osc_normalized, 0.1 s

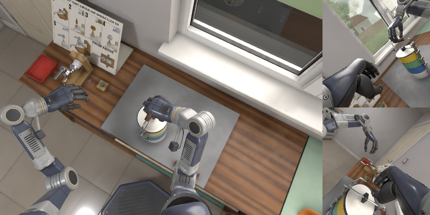R 437 -177 309, 26 24 -94, 59 73 35, 14, tips 14 35 123, 18 63 125, 3 64 125, -13 62 122, -28 59 109. L 529 85 307, 18 -42 -89, -35 82 -46, 29, tips 15 -25 124, 21 -69 126, 4 -69 125, -12 -70 121, -27 -71 109. Base. Camera 155 -157 1175, 33 -7 -94, -17 -99 1

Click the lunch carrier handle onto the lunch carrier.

[0.004, -0.001, 0.031, 0.000, 0.000, 0.000, 1.00, 0.000, 0.000, 0.000, 0.000, 0.000, 0.000, 0.000, 0.000, 0.000, 0.000, 0.000, 0.000, 0.000, 0.000, 0.000, 0.004, -0.001, -0.002, 0.000, 0.000, 0.000, 0.39, 0.000, 0.000, 0.000, 0.000, 0.000, 0.000, 0.000, 0.000, 0.000, 0.000, 0.000, 0.000, 0.000, 0.000, 0.000, 0.000, 0.000, 0.000]
